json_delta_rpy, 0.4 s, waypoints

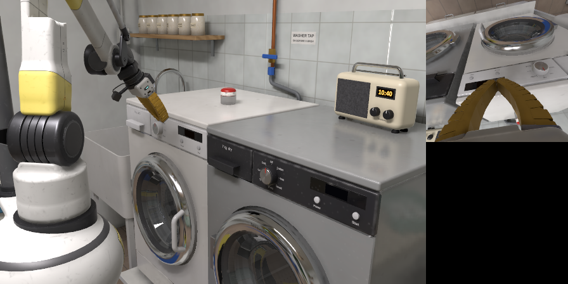R 482 290 1150, 57 0 -82, -1 100 0, 0. Camera -195 -900 1459, 57 77 -28, 80 -60 0

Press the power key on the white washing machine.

{"arm": {"position": {"x": 19.4, "y": 1.3, "z": -63.8}}}
